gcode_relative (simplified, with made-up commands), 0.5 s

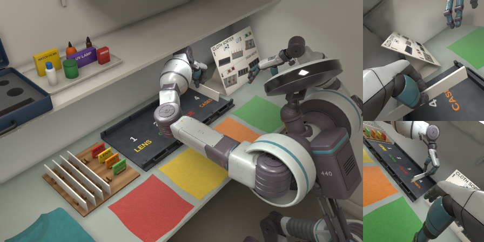R 522 -446 175, 0 -1 -100, 92 39 0, 119, tips 21 -14 152, 30 130 154, 6 130 155. L 818 -266 112, 0 -1 -100, -4 100 -1, 0, tips 22 -48 153, 31 -68 155, 6 -69 154. Base. Camera -192 963 1131, 53 -57 -63, -72 -69 2

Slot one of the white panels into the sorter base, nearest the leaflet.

T2 G91 G1 X-18.2 Y-48.3 Z-11.7 A-0.9 B-0.2 C-0.3 S0.0
